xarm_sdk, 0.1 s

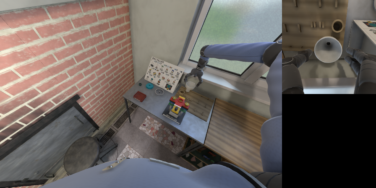R 923 -523 938, 0 0 -100, 61 79 0, 105, tips 0 -65 177, 15 63 178, -15 63 178. Base. Head 2 50. Camera 136 -5 1670, 64 3 -77, 4 -100 -1
arm.set_servo_cartesian([922.6, -523.4, 937.6, 179.9, 0.2, 142.1])
arm.set_gripper_position(588)
arm.move_thumb(0.0, -64.8, 176.9)
arm.move_index(15.2, 63.1, 177.9)
arm.move_middle(-15.2, 62.9, 177.9)
base.move(0.0, 0.0, 0.0)
head.move(2.0, 50.0)

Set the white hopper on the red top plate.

arm.set_servo_cartesian([921.6, -524.6, 923.4, 179.9, 0.1, 141.7])
arm.set_gripper_position(573)
arm.move_thumb(0.0, -62.8, 176.9)
arm.move_index(15.2, 62.1, 177.9)
arm.move_middle(-15.2, 62.5, 177.9)
base.move(-0.1, 0.0, 0.0)
